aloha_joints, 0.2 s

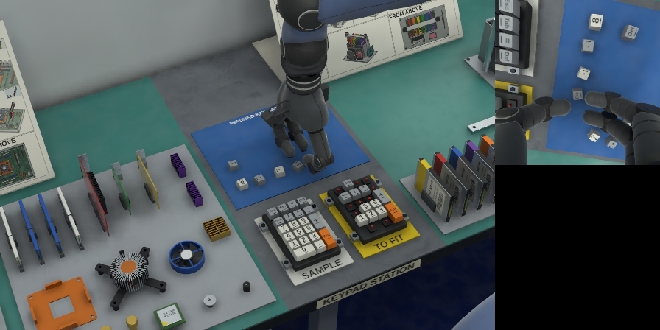R joints 101 14 -109 94 -73 9 156, 770 47 876, 0 0 -100, 97 24 0, 18, tips 0 -21 159, 15 19 160, -15 19 160. Torso joints 655. Camera -237 438 1964, 67 -19 -72, -31 -95 -3
[1.766, 0.243, -1.911, 1.637, -1.270, 0.160, 2.714, 0.12, 0.000, -0.021, 0.159, 0.015, 0.019, 0.160, -0.015, 0.019, 0.160, 0.655]

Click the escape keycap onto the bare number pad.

[1.761, 0.241, -1.911, 1.634, -1.268, 0.157, 2.713, 0.12, 0.000, -0.021, 0.159, 0.015, 0.019, 0.160, -0.015, 0.019, 0.161, 0.655]
